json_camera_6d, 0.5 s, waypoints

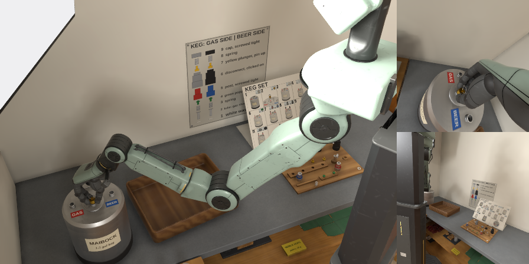R -355 224 1436, 3 77 63, -97 -12 20, 12, tips 19 40 149, 31 71 149, 7 71 149, -14 51 68. Base. Camera 2115, -3 -77 -64
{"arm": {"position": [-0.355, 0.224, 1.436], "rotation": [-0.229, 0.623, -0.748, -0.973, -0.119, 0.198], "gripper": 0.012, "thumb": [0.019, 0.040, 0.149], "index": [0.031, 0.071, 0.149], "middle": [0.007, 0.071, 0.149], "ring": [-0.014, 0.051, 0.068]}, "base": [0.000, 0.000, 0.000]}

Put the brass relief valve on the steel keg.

{"arm": {"position": [-0.357, 0.225, 1.437], "rotation": [-0.819, 0.385, -0.426, -0.573, -0.510, 0.641], "gripper": 0.000, "thumb": [0.022, 0.054, 0.145], "index": [0.030, 0.066, 0.148], "middle": [0.007, 0.068, 0.148], "ring": [-0.014, 0.051, 0.068]}, "base": [0.000, 0.000, 0.000]}
